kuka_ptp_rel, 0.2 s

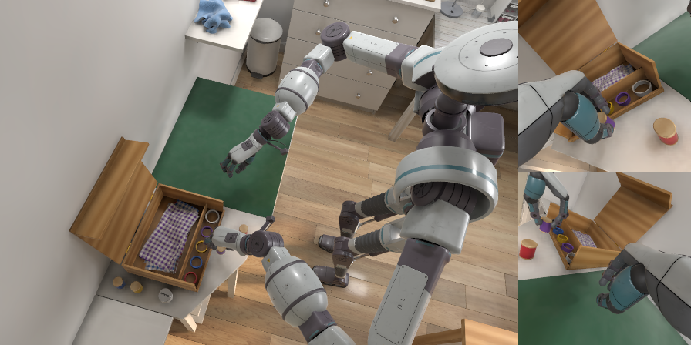R joints 80 38 -93 111 19 -38 56, 633 75 89, 20 22 -96, 68 67 29, 17, tips 22 39 153, 30 77 155, 5 76 155. L joints 34 74 -47 123 17 -50 69, 578 368 75, 15 0 -99, -99 -4 -15, 24, tips 21 -34 153, 29 -76 153, 6 -82 155. Torso joints 521. Base. Camera 440 741 1328, 7 -49 -87, -95 -29 9

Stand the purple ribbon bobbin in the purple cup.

R: GRIP(17.1)
L: PTP_REL {A1 0.00, A2 -1.16, A3 0.42, A4 0.19, A5 -2.61, A6 -0.79, A7 0.72}
L: GRIP(9.0)
